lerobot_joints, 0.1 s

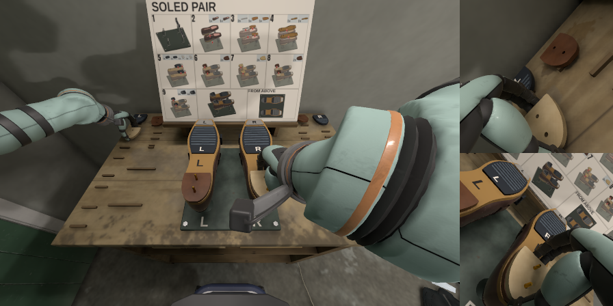R joints 120 57 -65 144 125 -123 153, 379 -67 164, 0 1 -100, 100 4 0, 55, tips 13 5 105, 18 73 106, 4 73 105. L joints 84 77 -72 79 91 -55 45, 683 384 16, 0 0 -100, -100 -1 0, 57, tips 13 -3 105, 18 -73 105, 3 -73 106. Torso joints 123. Base. Head 0 33. Camera 237 1 419, 64 0 -77, 0 -100 0
{"right_j1.pos": 120.2, "right_j2.pos": 57.0, "right_j3.pos": -64.6, "right_j4.pos": 144.2, "right_j5.pos": 125.4, "right_j6.pos": -122.7, "right_j7.pos": 153.5, "right_grip.pos": 68, "right_thumb_x.pos": 12.7, "right_thumb_y.pos": 5.0, "right_thumb_z.pos": 104.5, "right_index_x.pos": 17.9, "right_index_y.pos": 72.5, "right_index_z.pos": 105.6, "right_middle_x.pos": 3.7, "right_middle_y.pos": 72.9, "right_middle_z.pos": 105.2, "left_j1.pos": 84.2, "left_j2.pos": 76.6, "left_j3.pos": -71.7, "left_j4.pos": 79.3, "left_j5.pos": 90.9, "left_j6.pos": -54.9, "left_j7.pos": 44.9, "left_grip.pos": 71, "left_thumb_x.pos": 12.8, "left_thumb_y.pos": -3.0, "left_thumb_z.pos": 104.6, "left_index_x.pos": 17.6, "left_index_y.pos": -72.9, "left_index_z.pos": 105.5, "left_middle_x.pos": 3.1, "left_middle_y.pos": -72.8, "left_middle_z.pos": 105.5, "t1.pos": 122.6, "forward.pos": 0.0, "left.pos": 0.0, "turn_left.pos": 0.0, "pan.pos": 0.1, "tilt.pos": 32.6}

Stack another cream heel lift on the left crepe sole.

{"right_j1.pos": 120.2, "right_j2.pos": 57.0, "right_j3.pos": -64.5, "right_j4.pos": 144.2, "right_j5.pos": 125.4, "right_j6.pos": -122.7, "right_j7.pos": 153.5, "right_grip.pos": 66, "right_thumb_x.pos": 12.7, "right_thumb_y.pos": 4.0, "right_thumb_z.pos": 104.5, "right_index_x.pos": 17.9, "right_index_y.pos": 73.5, "right_index_z.pos": 105.6, "right_middle_x.pos": 3.7, "right_middle_y.pos": 73.8, "right_middle_z.pos": 105.2, "left_j1.pos": 84.2, "left_j2.pos": 76.6, "left_j3.pos": -71.6, "left_j4.pos": 79.3, "left_j5.pos": 90.9, "left_j6.pos": -54.9, "left_j7.pos": 44.9, "left_grip.pos": 53, "left_thumb_x.pos": 12.8, "left_thumb_y.pos": -12.0, "left_thumb_z.pos": 104.6, "left_index_x.pos": 17.6, "left_index_y.pos": -68.9, "left_index_z.pos": 105.5, "left_middle_x.pos": 3.1, "left_middle_y.pos": -70.8, "left_middle_z.pos": 104.5, "t1.pos": 122.6, "forward.pos": 0.0, "left.pos": 0.0, "turn_left.pos": 0.0, "pan.pos": -0.1, "tilt.pos": 32.4}
